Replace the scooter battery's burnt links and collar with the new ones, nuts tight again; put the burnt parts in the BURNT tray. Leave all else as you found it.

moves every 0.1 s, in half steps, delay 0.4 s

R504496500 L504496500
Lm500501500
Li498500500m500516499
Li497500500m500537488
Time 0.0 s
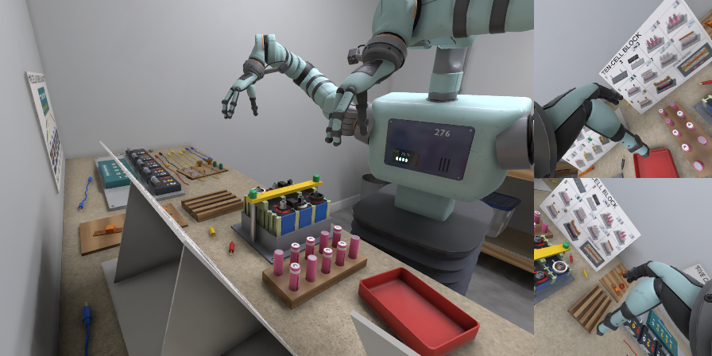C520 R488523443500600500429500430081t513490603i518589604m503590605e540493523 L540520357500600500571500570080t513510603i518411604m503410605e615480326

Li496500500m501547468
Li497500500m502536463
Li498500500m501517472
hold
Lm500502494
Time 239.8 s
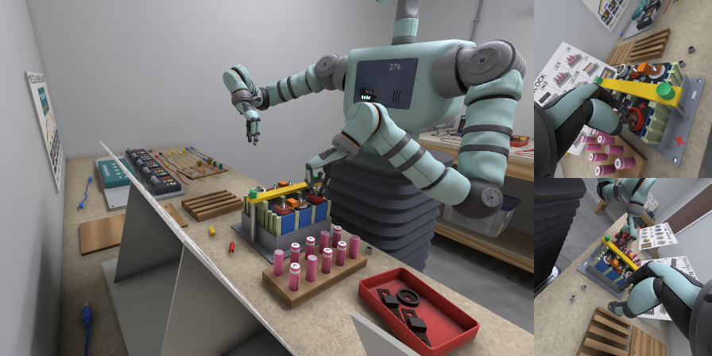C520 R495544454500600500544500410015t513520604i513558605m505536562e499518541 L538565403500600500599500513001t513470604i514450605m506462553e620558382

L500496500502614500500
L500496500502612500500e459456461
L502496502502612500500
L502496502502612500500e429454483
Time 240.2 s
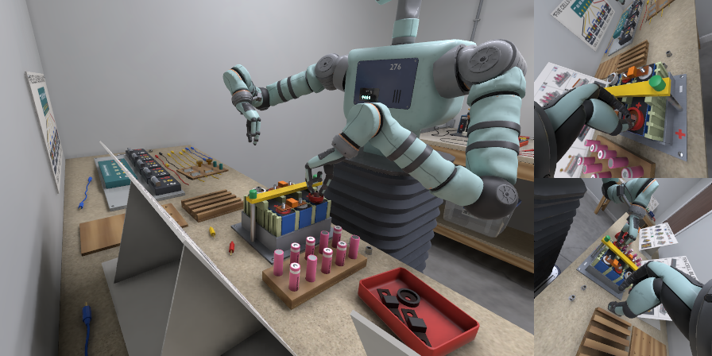C520 R495544454500600500544500410015t513520604i513558605m505536562e499518541 L538565403501600499598499478001t512470604i513450605m506462552e621554374

L502496502502612500500
L504496502502614500500
L504496502500604500500t501489496i502511496e420448507
L502496502500562500500t501496499i501504499
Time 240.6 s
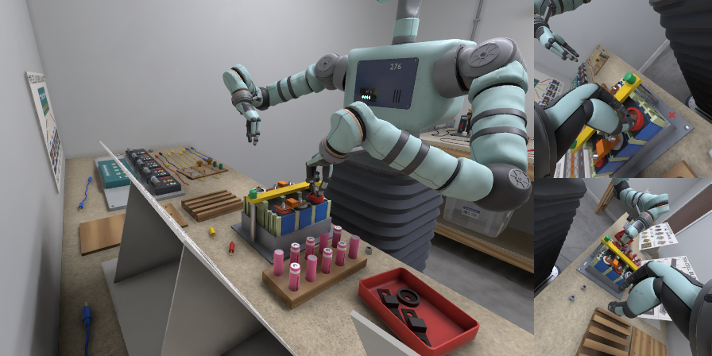C520 R495544453500600500544500410015t513520604i513558605m505536562e499518541 L538565403500600499546499411001t513470604i513450605m506462552e613544364

L504494502500510500500t500501500i500499500
L506496500500454500500
L504498498500410500500t499501500i499498500e566548496
L504496498500390500500t500501500i500497500
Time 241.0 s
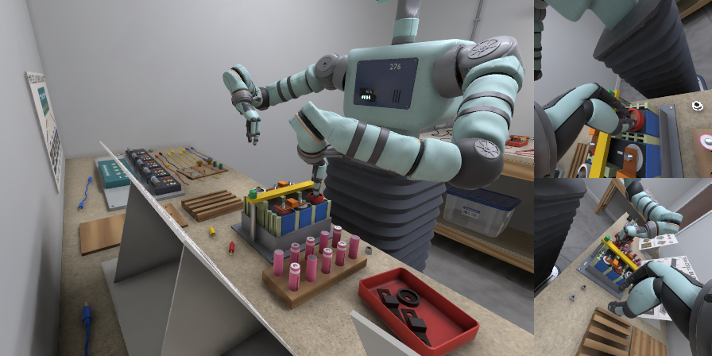C520 R494544453500600500544500410015t513520604i513558605m505536562e499518541 L538565403500600500464500407002t513471604i513450605m506462552e595532364

L504496500500388502500t501503500i500496500e578552507
L502498500500388502500
L502498500500388500500t500502500i500499500m500500502e563542522
L502498500500390500500t500502500m500501505e547542532
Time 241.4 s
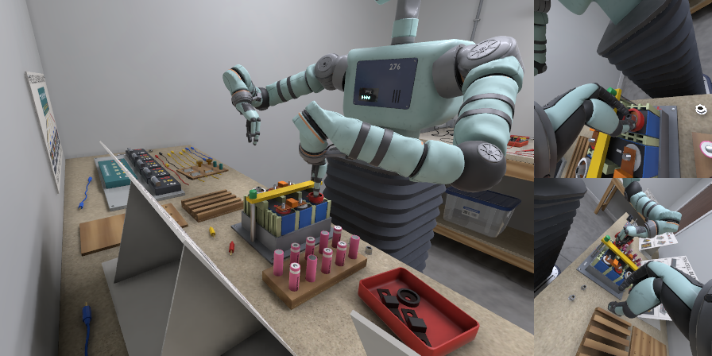C520 R495544453500600500544500410015t513520604i513558605m505536562e499518541 L538565403501600500491500400005t513473604i513449605m506462552e601536363

L502498500500390500500t500497500i500501500m500501510e530542541
L502498500498388500500t500495500i500504500
L502498500498396500500e494542566
L502498500498438502500t500495500i500504500
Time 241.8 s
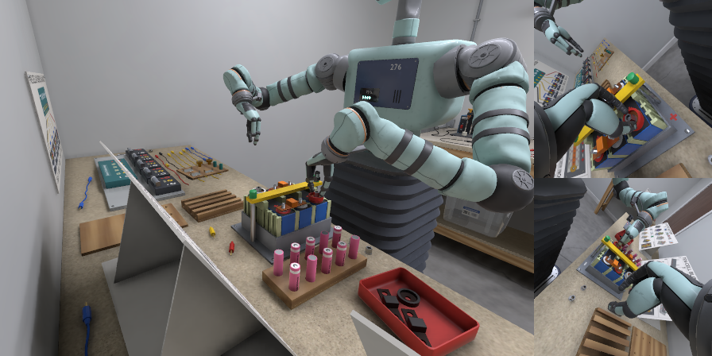C520 R495544453500600500544500410015t513520604i513558605m505536562e499518541 L538564403501600500570499429009t513476605i513445605m506462553e617547366

Lt499500500i500504500
L502500500498498498500t500496499i500503499
L502498498500506500500t501490497i501508497m500500498
L504500500500546500500t502484494i503513495m500500497
